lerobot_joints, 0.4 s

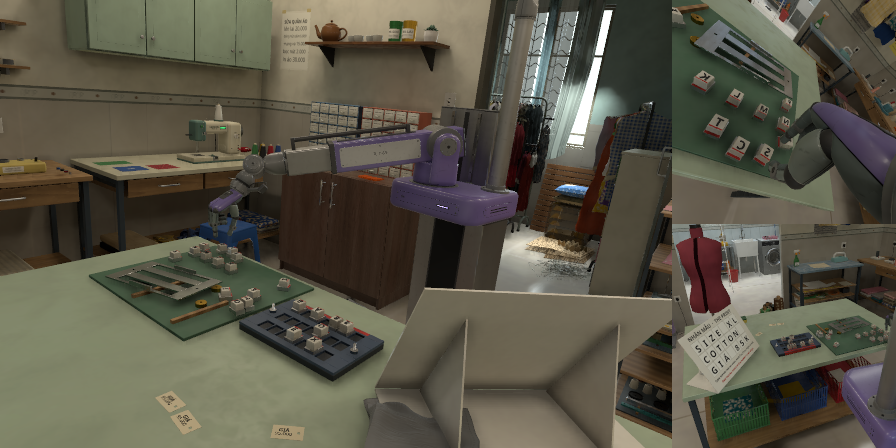R joints 38 79 119 25 -49 -43, 625 -361 73, 0 0 -100, 99 -11 0, 14, tips 15 25 122, 15 71 123, 7 36 87, -9 32 78, -18 32 70. Torso joints 668. Base. Camera 1357 857 518, -68 -68 -27, -72 69 8
{"j1.pos": 38.2, "j2.pos": 79.0, "j3.pos": 119.0, "j4.pos": 24.7, "j5.pos": -49.2, "j6.pos": -42.9, "grip.pos": 15, "thumb_x.pos": 14.7, "thumb_y.pos": 24.5, "thumb_z.pos": 122.2, "index_x.pos": 14.7, "index_y.pos": 70.8, "index_z.pos": 122.7, "middle_x.pos": 6.5, "middle_y.pos": 36.2, "middle_z.pos": 86.6, "ring_x.pos": -8.6, "ring_y.pos": 31.8, "ring_z.pos": 78.3, "little_x.pos": -18.1, "little_y.pos": 32.4, "little_z.pos": 70.3, "t1.pos": 667.8, "forward.pos": 0.0, "left.pos": 0.0, "turn_left.pos": 0.0}

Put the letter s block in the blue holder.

{"j1.pos": 37.9, "j2.pos": 78.3, "j3.pos": 120.1, "j4.pos": 24.9, "j5.pos": -48.6, "j6.pos": -43.4, "grip.pos": 15, "thumb_x.pos": 14.5, "thumb_y.pos": 24.6, "thumb_z.pos": 122.2, "index_x.pos": 14.6, "index_y.pos": 70.7, "index_z.pos": 122.7, "middle_x.pos": 6.5, "middle_y.pos": 36.3, "middle_z.pos": 86.8, "ring_x.pos": -8.6, "ring_y.pos": 31.7, "ring_z.pos": 77.6, "little_x.pos": -17.8, "little_y.pos": 32.5, "little_z.pos": 70.6, "t1.pos": 667.7, "forward.pos": -0.2, "left.pos": -0.1, "turn_left.pos": 0.0}
